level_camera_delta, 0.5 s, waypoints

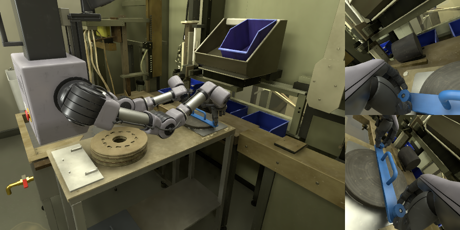R 244 519 1097, 11 99 9, 9 -9 99, 22, tips 15 27 124, 22 66 126, 5 63 125, -11 40 61, -27 37 56. L 90 520 1299, 11 99 8, -28 11 -95, 23, tips 15 -28 124, 22 -66 125, 5 -65 125, -11 -40 59, -27 -38 54. Base. Camera 578, 1 41 91, 100 -2 0

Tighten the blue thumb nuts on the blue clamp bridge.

R499500501513618510485t502517495i499490497m500492496r500501496l500501496 L499500500513618510485t502483495i499507498m500509496r500499498l500498497 B500500500
